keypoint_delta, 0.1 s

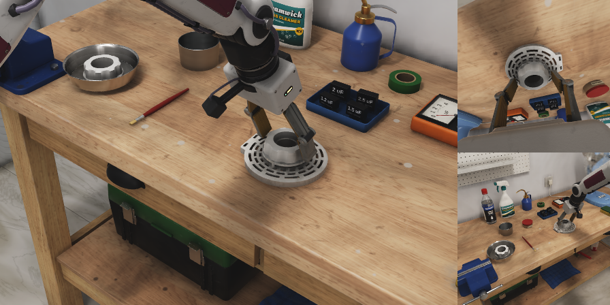R 90 636 895, 28 92 28, -71 0 70, 86. Camera 685, 0 60 80, 100 0 0

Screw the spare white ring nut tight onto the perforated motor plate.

R509500492498500534468500495
